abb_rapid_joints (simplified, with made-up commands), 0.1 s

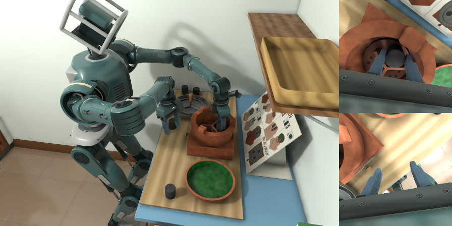R joints 114 36 -106 124 -83 83 -64, 372 -122 183, 15 -9 -99, -51 -86 1, 62. L joints 94 -1 -97 51 -89 84 -110, 586 -11 143, 12 3 -99, 31 -95 0, 40. Torso joints 386. Base. Camera 509 -900 876, -15 78 -61, 98 17 -2
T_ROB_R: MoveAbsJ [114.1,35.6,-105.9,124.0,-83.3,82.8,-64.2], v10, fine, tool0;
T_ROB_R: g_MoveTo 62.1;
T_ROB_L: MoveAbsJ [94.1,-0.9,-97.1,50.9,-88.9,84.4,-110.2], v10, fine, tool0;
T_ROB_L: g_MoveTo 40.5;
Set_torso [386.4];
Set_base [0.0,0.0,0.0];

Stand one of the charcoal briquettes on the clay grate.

T_ROB_L: MoveAbsJ [94.1,-0.9,-97.1,51.0,-88.9,84.3,-110.1], v10, fine, tool0;
T_ROB_L: g_MoveTo 50.5;
Set_base [0.1,0.0,0.0];
